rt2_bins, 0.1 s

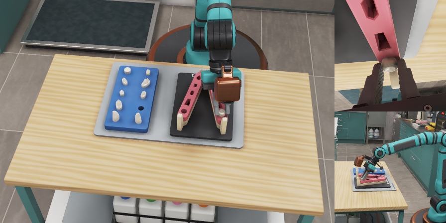R 730 197 930, 47 20 -86, -40 92 0, 22. Camera 1652 317 1983, -62 -20 -76, -29 96 -1

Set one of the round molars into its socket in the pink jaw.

0 128 128 128 128 128 128 179
